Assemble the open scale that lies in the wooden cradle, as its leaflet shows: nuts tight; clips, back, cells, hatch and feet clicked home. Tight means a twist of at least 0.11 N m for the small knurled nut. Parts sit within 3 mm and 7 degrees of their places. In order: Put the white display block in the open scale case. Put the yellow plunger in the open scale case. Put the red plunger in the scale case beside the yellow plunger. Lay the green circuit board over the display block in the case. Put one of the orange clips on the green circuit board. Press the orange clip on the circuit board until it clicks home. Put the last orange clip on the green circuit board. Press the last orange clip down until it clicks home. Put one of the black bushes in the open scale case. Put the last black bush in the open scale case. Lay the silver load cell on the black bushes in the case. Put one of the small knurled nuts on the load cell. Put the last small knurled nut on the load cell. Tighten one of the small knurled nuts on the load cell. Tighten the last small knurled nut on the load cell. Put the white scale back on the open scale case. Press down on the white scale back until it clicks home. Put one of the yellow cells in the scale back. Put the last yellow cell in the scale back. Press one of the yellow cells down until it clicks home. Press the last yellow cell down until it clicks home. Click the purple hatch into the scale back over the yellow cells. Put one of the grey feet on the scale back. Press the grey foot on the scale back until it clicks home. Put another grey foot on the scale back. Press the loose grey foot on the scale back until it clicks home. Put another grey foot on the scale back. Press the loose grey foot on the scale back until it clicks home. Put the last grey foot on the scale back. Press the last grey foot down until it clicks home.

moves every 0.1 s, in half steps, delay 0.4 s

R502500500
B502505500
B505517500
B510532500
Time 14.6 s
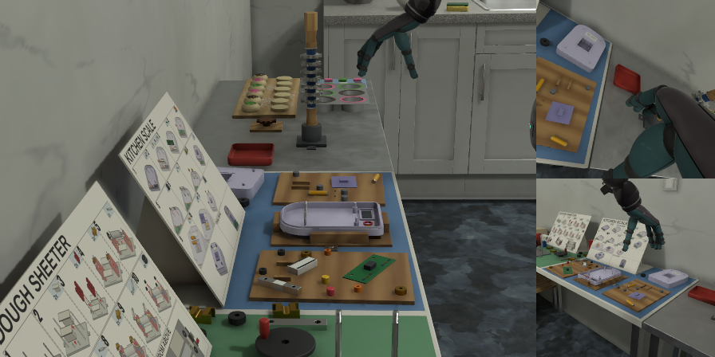C519 R563598710500600500406500533096t515488623i521606624m504606625r487607622l472604602e655492679

B515544500
B517549500
B516547500
B513539500
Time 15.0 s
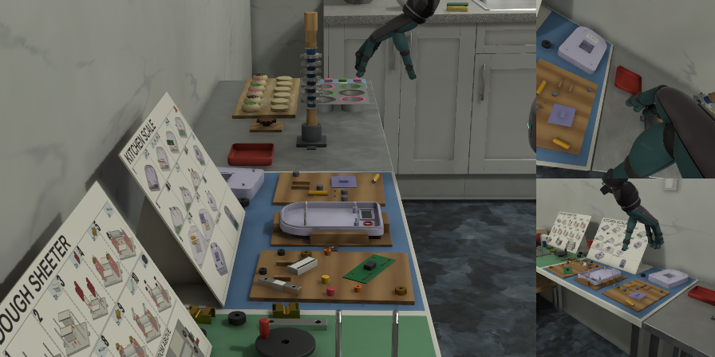C519 R561598707500600499406500533096t515488623i521606624m504606625r487607622l472604602e653492677

B508526500
hold
hold
hold
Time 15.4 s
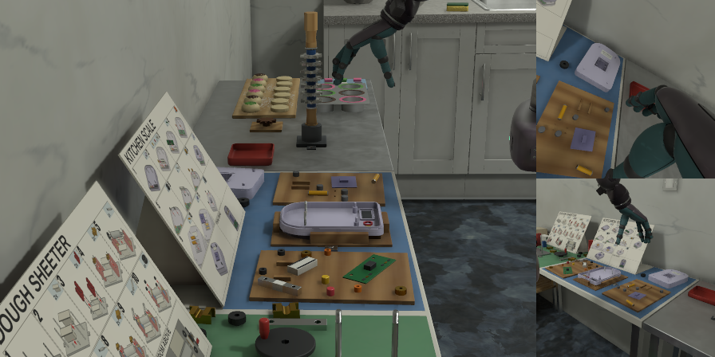C519 R547599689500600500406500533096t515488623i521606624m504606625r487607622l472604602e640492660

hold
hold
hold
R502498500
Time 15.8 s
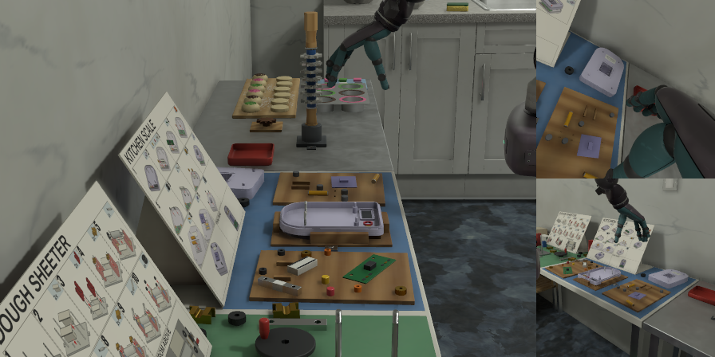C519 R545598686500600500406500533096t515488623i521606624m504606625r487607622l472604602e636492654

hold
hold
Rm500499500
Ri498500500m500485500r500492501l500499501
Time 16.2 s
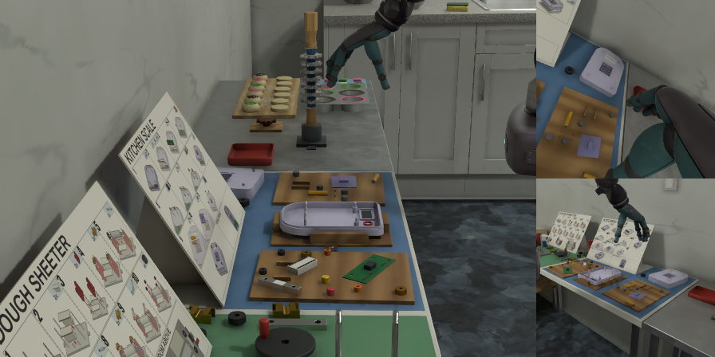C519 R545598686500600500406500533096t515488623i521606624m504606625r487607622l472604602e636492655

Ri496500500m500453485r500462496l502480507
Ri495500500m501446465r502438471l505448498
Rm502460454r502448450l507438471
Ri498500500m502484466r503476452l505461452
Rl502488465
Rm501499495l500501484
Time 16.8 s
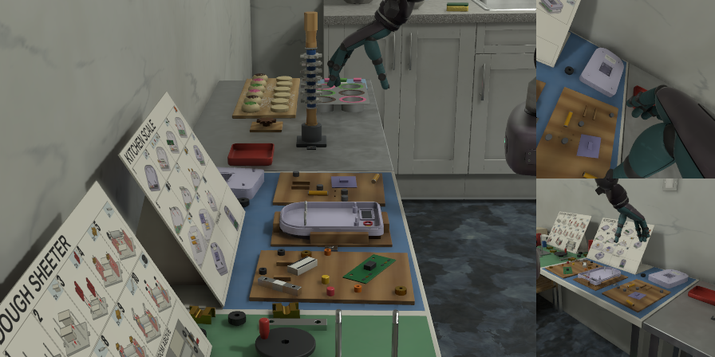C519 R545598686500600500406500533092t515488623i519605624m504584623r487591623l472598605e636492654

hold
R499500492500504500500t500511501i500489501r500500499l500501497
R494500477500512500500
R488500462500522500500t500514501i500486501
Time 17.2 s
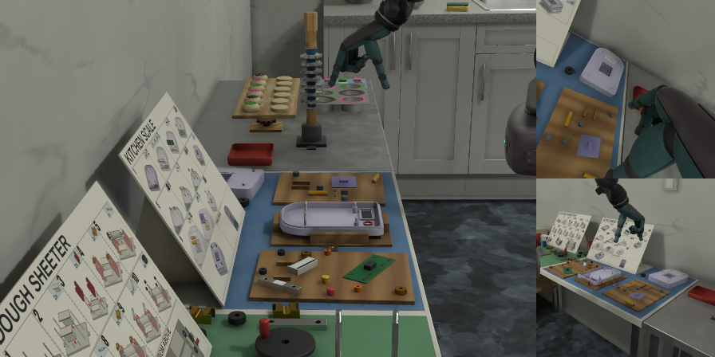C519 R545598686500600500406500533072t515488623i515605624m506544576r490540568l479538565e636492654

R484498449500528500500t500511500i500494500
R481496442500532500500t500506500i500494500
R481496440500534500500i500498500
R478498432500540500500t500510500i500489500m500500498r500500499l501500498
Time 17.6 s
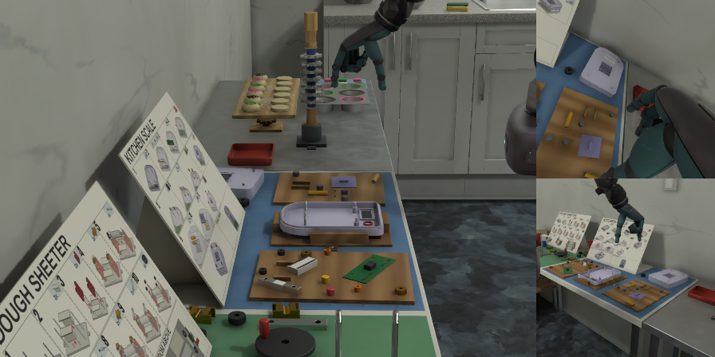C519 R544599685500600500407500536058t515497624i515596625m507544575r490540566l478539560e635491653

R474498421502546502500t500504500i500495500m500500499r499500500l501500499
R467496412502552502500t500499500i500501500
R461496399502560502500t500496500r500500501l500500501
R457496386502568502500
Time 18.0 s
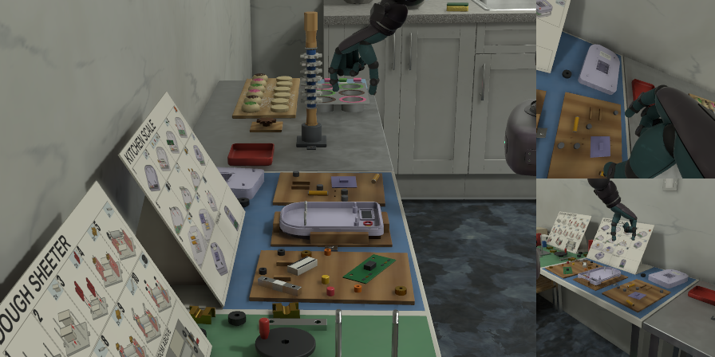C519 R541599675501600499414501551045t515506624i515588625m507544575r490540566l478539560e631490644

R455498375502572502500
R454498369502574502500
R456498369500574502500e368544487
R458500368500574500500
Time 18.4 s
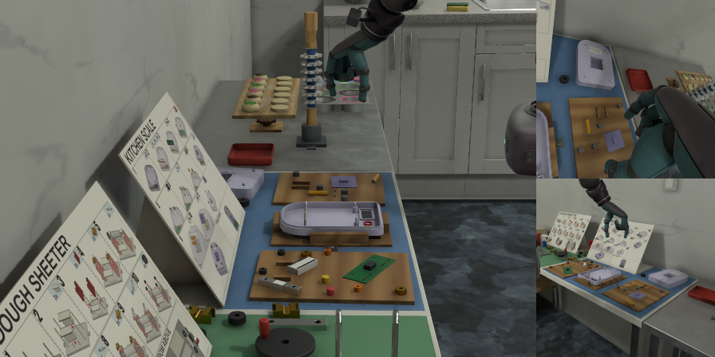C519 R536599661501600500431501573041t515508624i515585625m507544574r490540566l479539559e626491643

R460500370500574500500
R460500370500574500500
R460498372500574500500
R460500372500574500500
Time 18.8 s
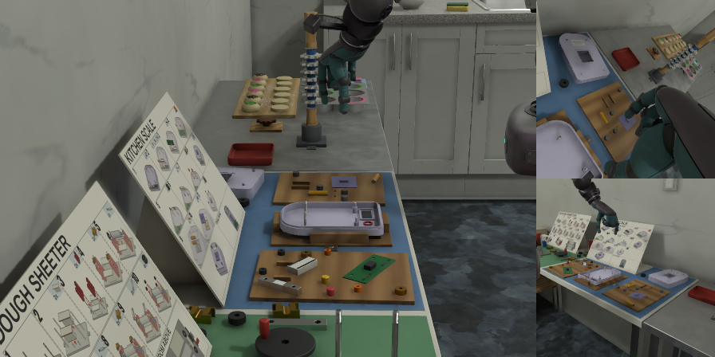C519 R528598640500600500467500594042t515508624i515586625m507544574r490540566l479539560e607495642

R461504374500574498500
R461512378500570500500e422598394
R465534389500564500500e441600385
R469558404500554502500e455602388
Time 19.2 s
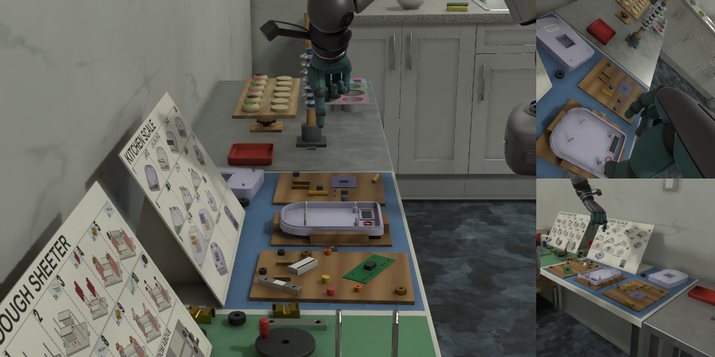C519 R520598618499600500510500600042t515508624i515586625m507544574r490540566l479539560e586506634

R477588426498542502500e457600414
R482608447498530502500
R489616468498518502500
R495612481500510502500
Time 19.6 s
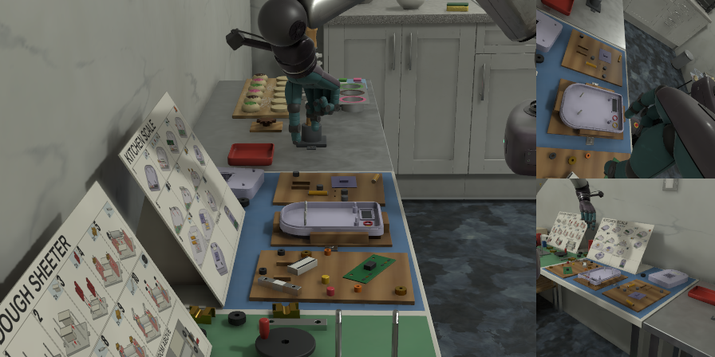C519 R513601598501600501549499587042t515508624i515586625m507544574r490540566l479539560e572522617

R499590492
R503564496500502500500
R502536500
hold
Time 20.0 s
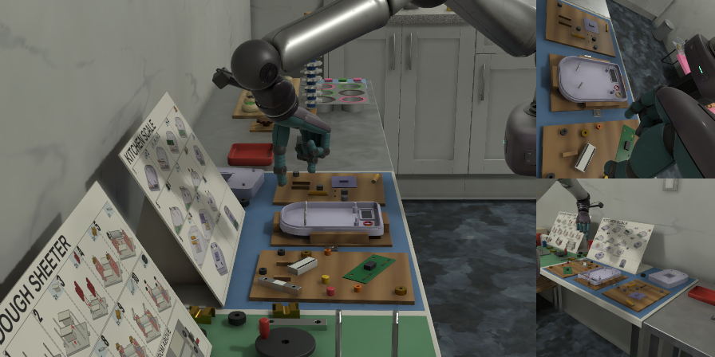C519 R509617587500600500566499575042t515508624i515586625m507544574r490540566l479539560e565538606

hold
hold
hold
hold
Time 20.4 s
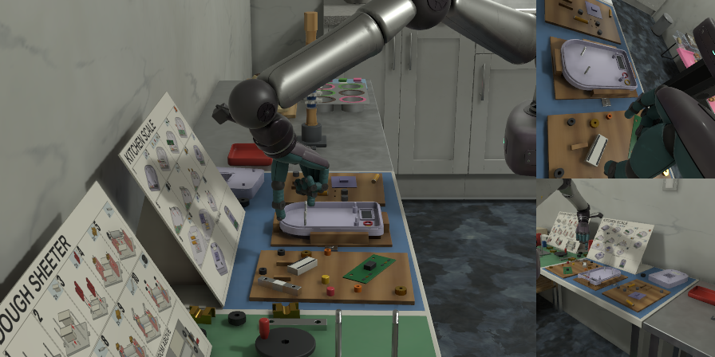C519 R509630585500600501568499574042t515508624i515586625m507544574r490540566l479539560e563545603

R504498501
R506496503
hold
hold
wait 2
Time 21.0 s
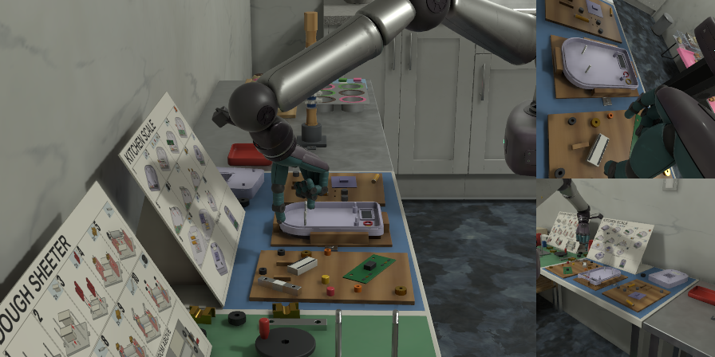C519 R509631585500600500568499574042t515508624i515586625m507544574r490540566l479539560e563546603

R504502501
R504514501e498518502
R504532501e498536502
R502550502e498552502
R502558502e498558500
R502554502e498556500
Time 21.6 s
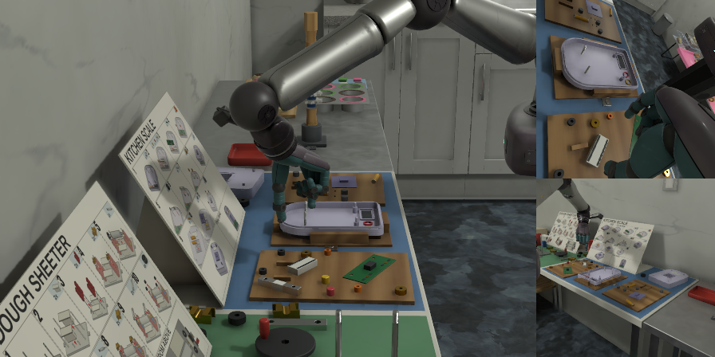C519 R509631586500600500568499574042t515508624i515586625m507544574r490540566l479539560e563545604

R502548500e500552500
R502542500e500548500
R504542501e500546498
R504540503e500546498
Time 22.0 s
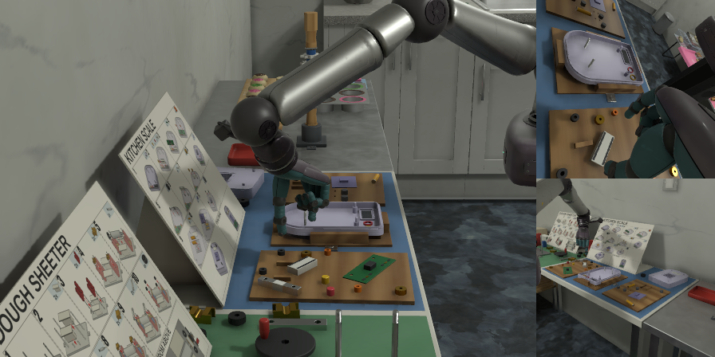C519 R509638586500600500568499574042t515508624i515586625m507544574r490540566l479539560e562552604

R504536503e502546500
R502524502e502536500
Re502522500
hold
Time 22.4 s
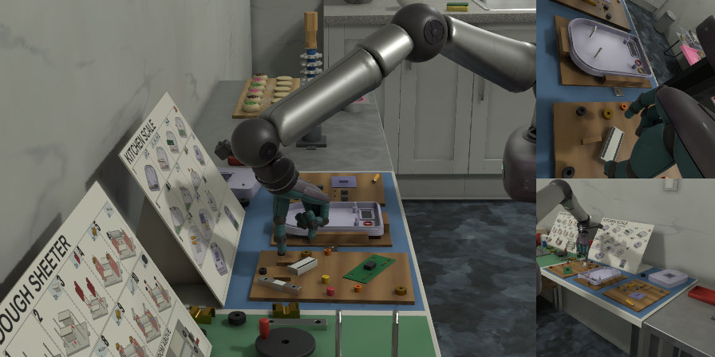C519 R509646586500600500568499574042t515508624i515586625m507544574r490540566l479539560e562560604

hold
hold
R504510501
R506520499498500502500
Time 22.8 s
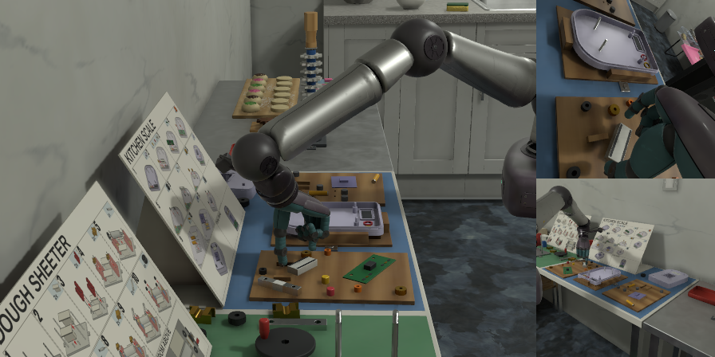C519 R509651586500600500568499574042t515508624i515586625m507544574r490540566l479539560e563565604

R506524499
R504518501
hold
R502504502
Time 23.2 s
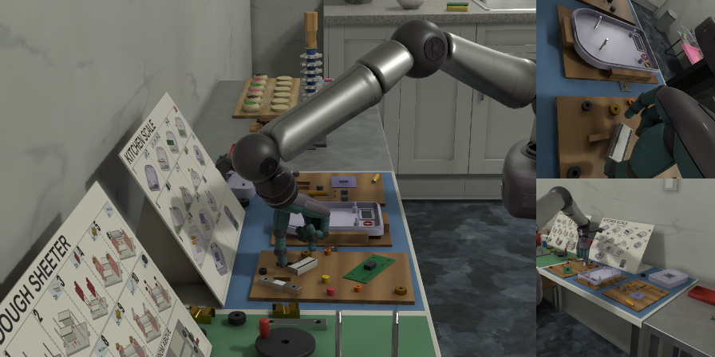C519 R509652586500600500568499574042t515508624i515586625m507544574r490540566l479539560e563566604

hold
hold
hold
Rt500505500i500495500
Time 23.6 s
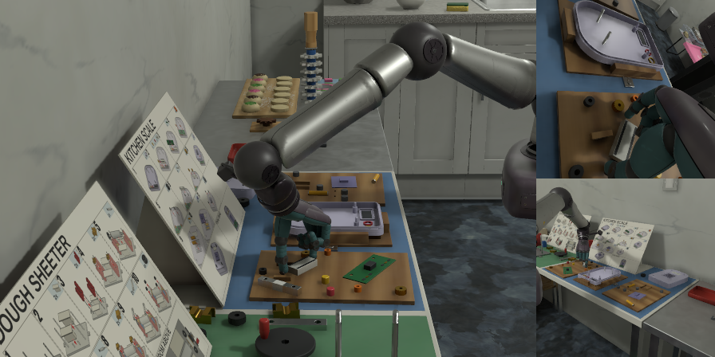C519 R510655585500600500568500574042t515508624i515586625m507544574r490540566l479539560e562567604

hold
Rt500505500i500495500
Rt500504500i500495500
Ri500495500
Rt500499500i500499500
Rt500504500i500496500m500500499r500500499l500500499
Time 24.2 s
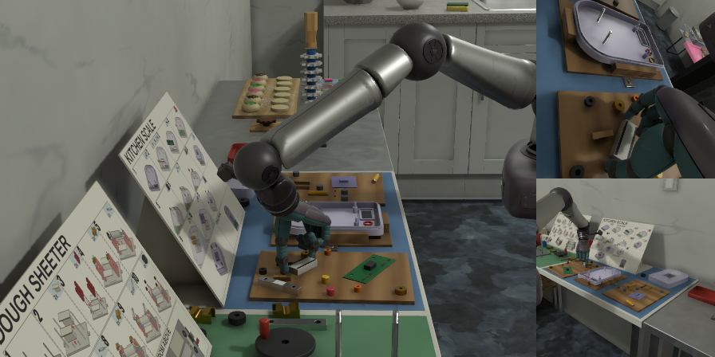C519 R510655586500600499568501574037t515511625i515582625m507544574r490540566l479539560e562567604

Rt500507499i500494499m500500497r500500497l500500497
Rl501500497
Rt501508499i501492499m500500497r500500497
R504496501m500500497r500500497l501501498
R504492501m500500497r500500497l500500498
R504478503t500508500m500500497r500500497l500500498
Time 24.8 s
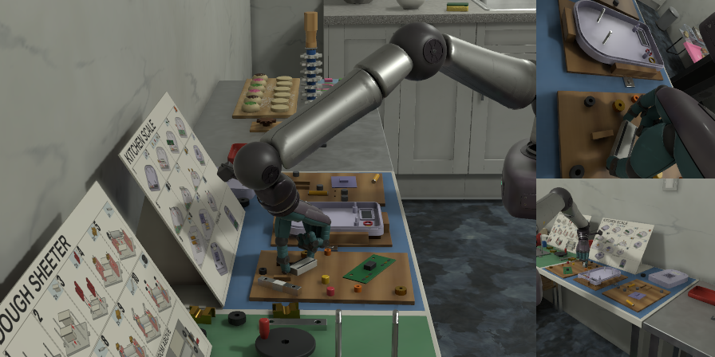C519 R510655586500600499568501574033t515513624i515579625m507544572r490540564l479539558e562567604

R503458505m500500497r500501497l500500498
R511442518500494498500
R524434538501486496500
R542440565501476494500m500501499r500501499l500501499
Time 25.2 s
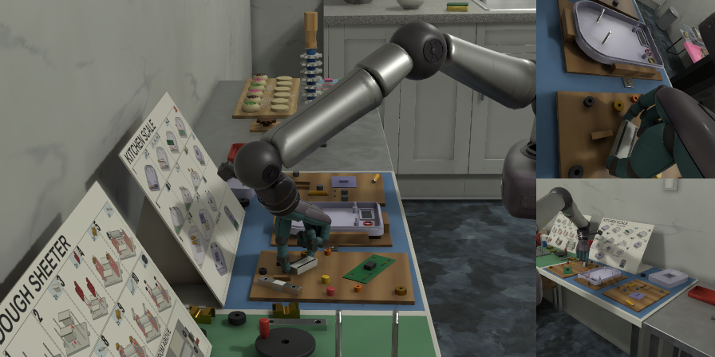C519 R510655585500600499568500574032t515514624i515579625m507544568r490540561l479540555e562567604

R557456590501468492500
R568472608502462488500e546406556
R574486617502458488500r499501499e547414560
R576494619504456488500e550424557
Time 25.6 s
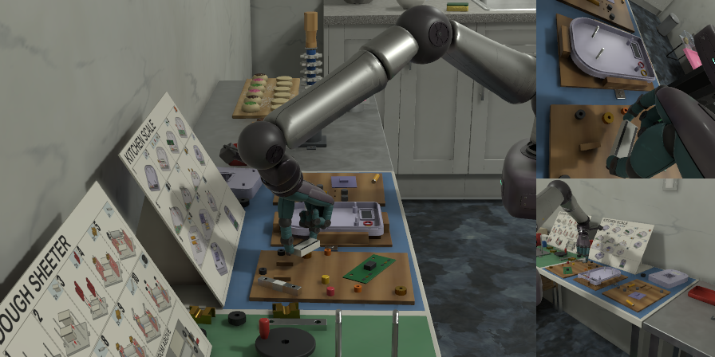C519 R512646589501600500564500577032t515514625i515579625m507544566r490541559l479540553e565560606

R576498619504456488500e553430551
R576500618506456489500e554436545
R576502618506456489500e554442543
R571510611506460491500
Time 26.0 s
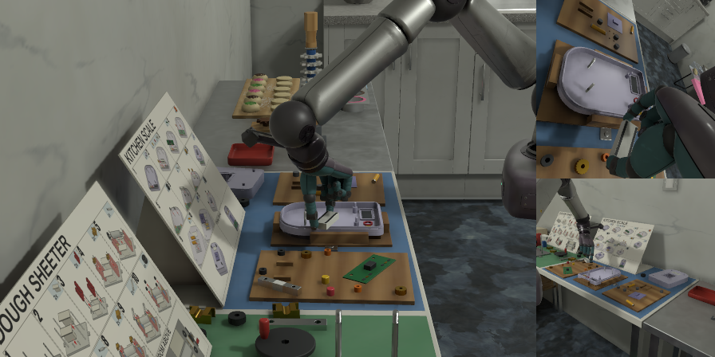C519 R523642607507600501546496589033t515514625i515579625m507545565r490542558l478541553e572544615

R563524597506466491500
R549534573505474493500
R531540545505484495500
R517534523
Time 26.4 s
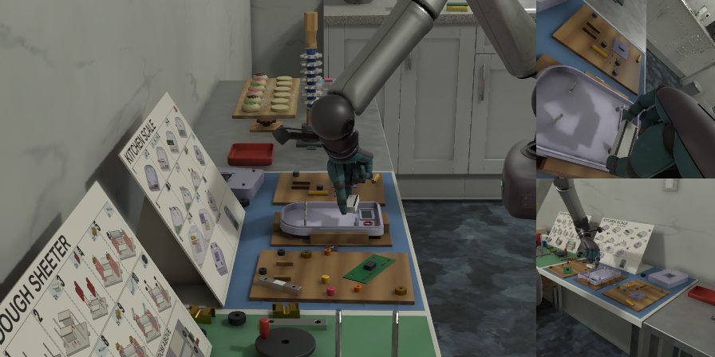C519 R535642626512599506521491597033t515514625i515579625m507545565r490542557l478541553e581532623

R507520509
R504508503
hold
hold
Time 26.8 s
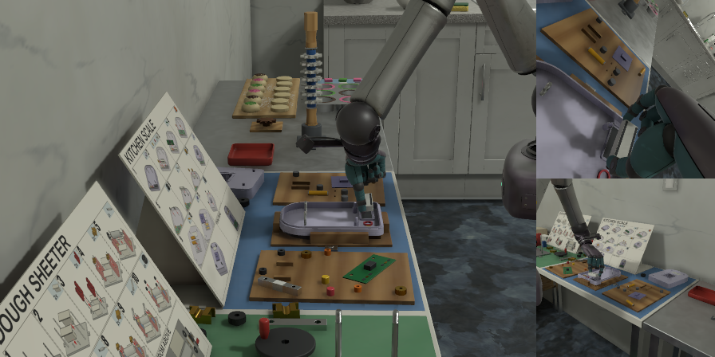C519 R543648638515598511507488599033t515514625i515579625m507545565r490542557l478541553e585529626

R500502500498500498500t500509499i500491499
R500504500t501514498i501486498m500500499l500500499
R500508500t501515498i501485498r500501499
R502508500498500500500t501515498i501484498m500500498l500501499
Rr500501499
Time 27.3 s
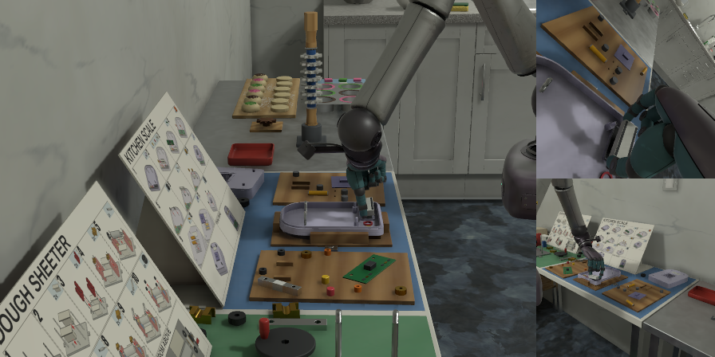C519 R543649639515598511506488599033t515514625i515579625m507545565r490542557l478541553e584530626

R500502500
R498500500498500502500
R498500498495500503500
R502500500495500507500
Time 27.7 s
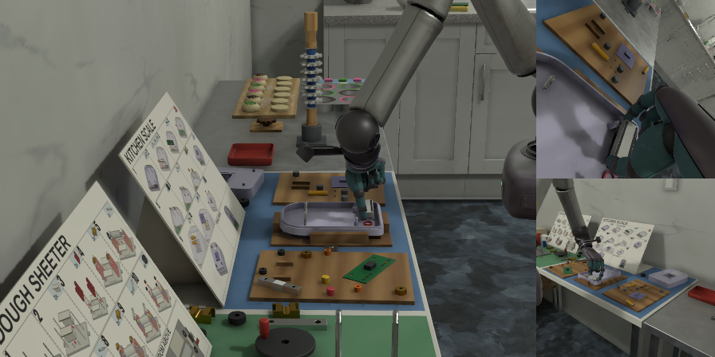C519 R543651638516598510506489599032t515515625i515578625m507545564r490543557l478541552e583531626

R504500501494500513500
R508500501497498520500
R508500501499498522500
hold
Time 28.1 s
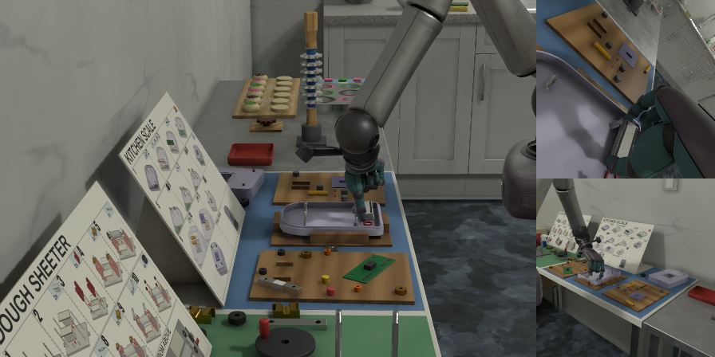C519 R542651638515598509506490599032t515514625i514578625m507545563r490543556l478542551e583531626

R506498501500500510500
hold
hold
R502500500
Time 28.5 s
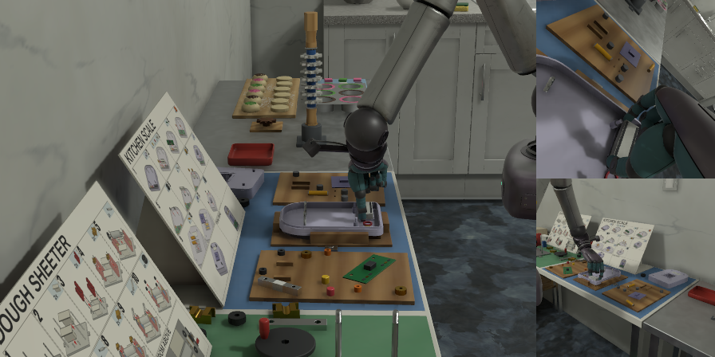C519 R543651638506600507506493600032t515515625i514578625m507545563r490543556l478542551e586528626

Rt500515498l500500499
hold
hold
R502496500
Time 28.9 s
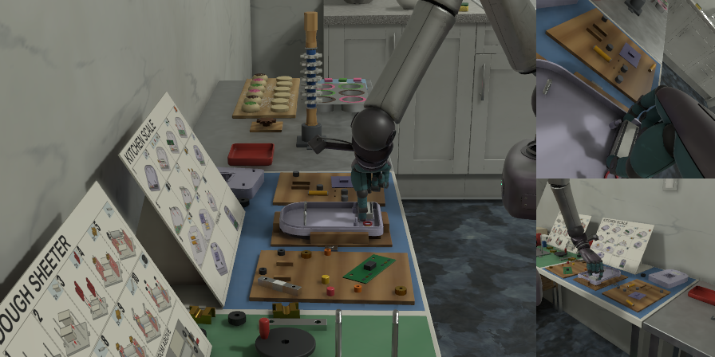C519 R543651638502600507506493600032t515515625i514578625m507545563r490543556l478542551e587527625

R502492500
R502490500
R504490501
R502492502505498497500
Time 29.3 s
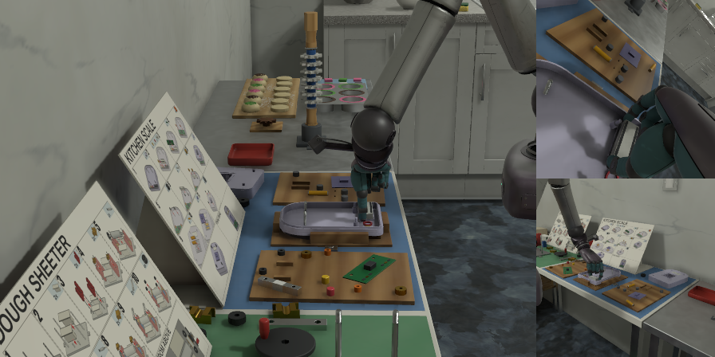C519 R543651638502600507506493600032t515515625i514578625m507545563r490543556l478542551e587528625

R502494502509498493500
hold
hold
hold
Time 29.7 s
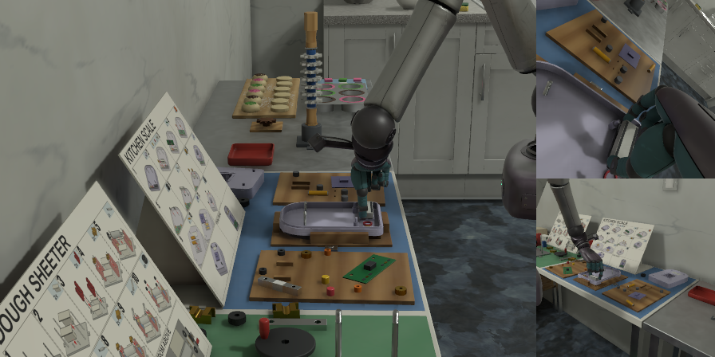C519 R543650638502600507506493600032t514515625i514578625m507545563r490543556l478542551e587527625

hold
R500502502500502488500
R498504502500504478500
R498508502499504480500
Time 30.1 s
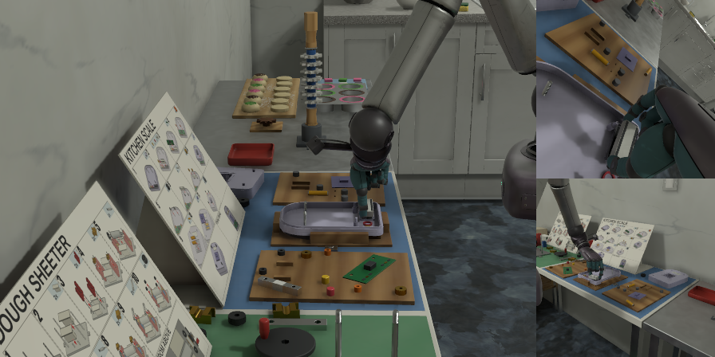C519 R543650638505599511505489599032t514515625i514578625m507545563r490543556l478542551e587528624

R500508502500502488500
hold
R502502500
R500500498498500502500
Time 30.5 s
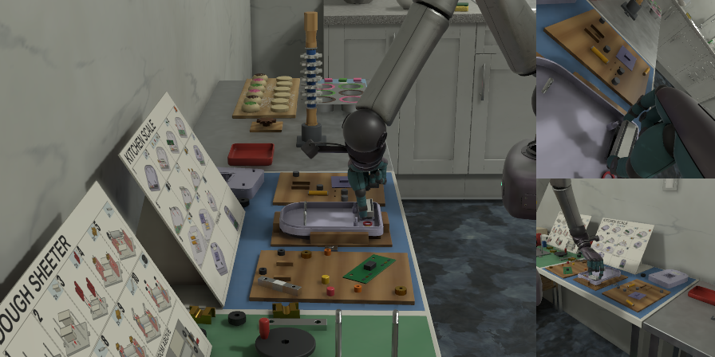C519 R543650638512599511506488599032t514515625i514578625m507545563r490543556l478542551e585529625

R498500498495500503500
R500500498494500509500
R504500501496500514500e511488508
R508500501497498520500
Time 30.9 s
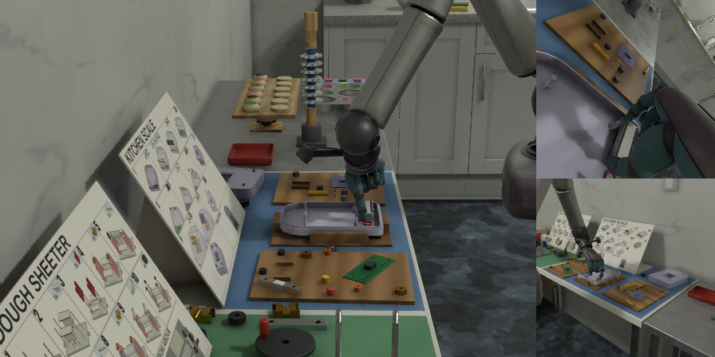C519 R543651638516598511506488599032t514515625i514578625m507545563r490543556l478542551e582531625

R508500501499498522500
hold
R504500501500500510500
R504500501
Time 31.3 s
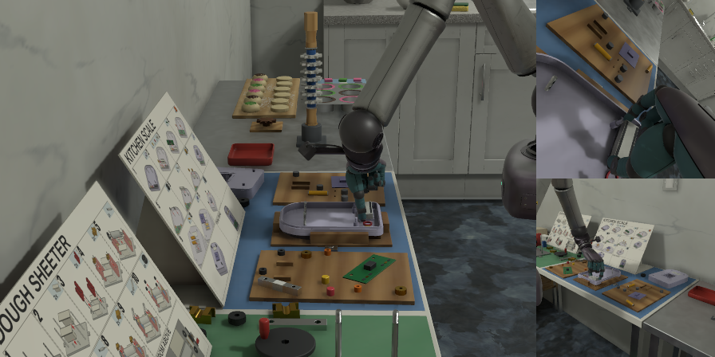C519 R542651638510599508506491599032t514515625i514578625m507545563r490543556l478542551e584530626

hold
hold
hold
R500500502500498500500
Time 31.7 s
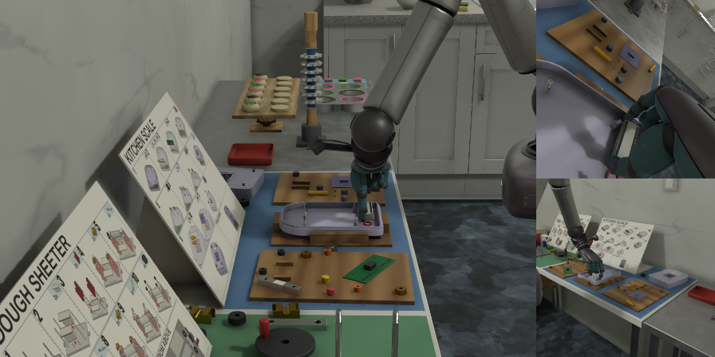C519 R542651638502600508506492599032t514515625i514578625m507545563r490543556l478542551e586528625

R500498502500498502500
R502498502501498508500
R506498503501498516500
R508500501503498521500
R508500501502500523500
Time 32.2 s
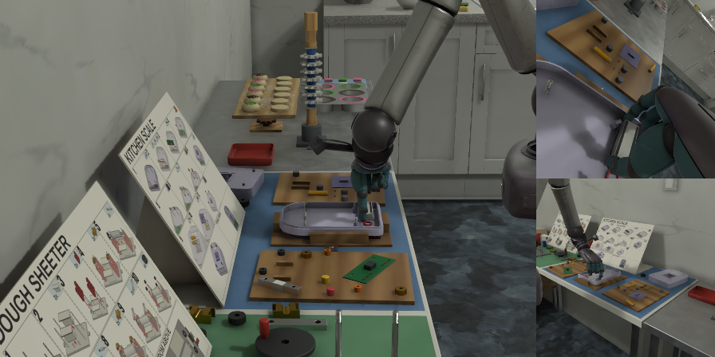C519 R542651638501600508506492599032t514515625i514578625m507545563r490543556l478542551e586528625

R506500501501500516500
hold
R502500500499500504500
hold
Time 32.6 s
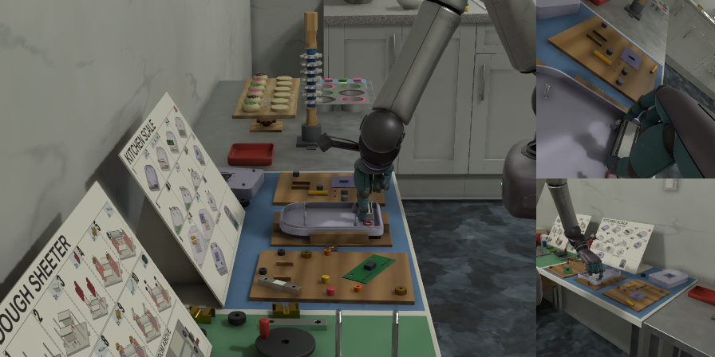C519 R543651638493599509506491599032t514515625i514578625m507545563r490543556l478542551e588527624

hold
R502498500506498501500
R500496500510496500500
R500498500512496504500
R502500500507496507500
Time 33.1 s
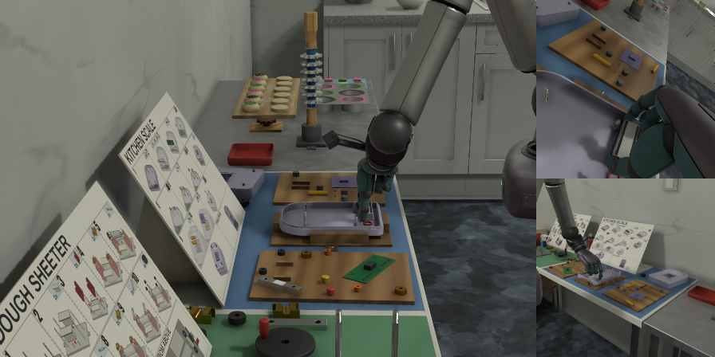C519 R543651638487599509506491599032t514515625i514578625m507545563r490543556l478542551e589526623

R504500503502498511500
R506502503498500512500
R504502501494502509500
R504502501493502507500
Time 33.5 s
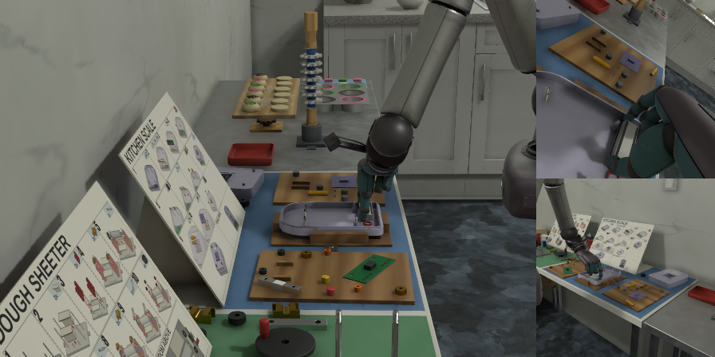C519 R543651638487598513505487599032t514515624i514578625m507545563r490543556l478542551e589527621

hold
hold
hold
hold
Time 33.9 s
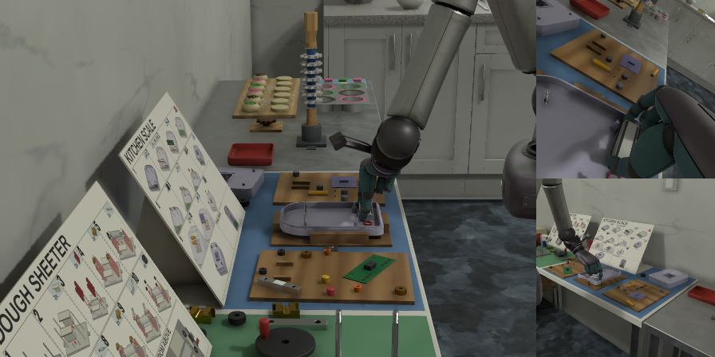C519 R543651638481597513505488599032t513515624i514578625m507545563r490543556l478542551e590526620

R502500500498502498500
R502500498498504498500
R502500498498504498500
hold
hold
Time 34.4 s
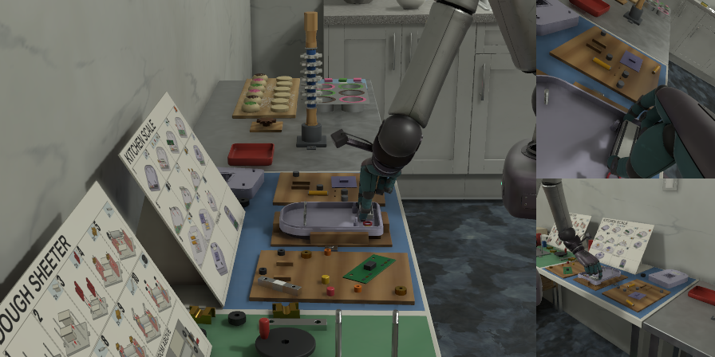C519 R543651638480597511506490599032t514515624i514578625m507545563r490543556l478542551e590526621

hold
Rt500507499i501492499
R502498500t500499500i500499500
Rt500498500i500502500
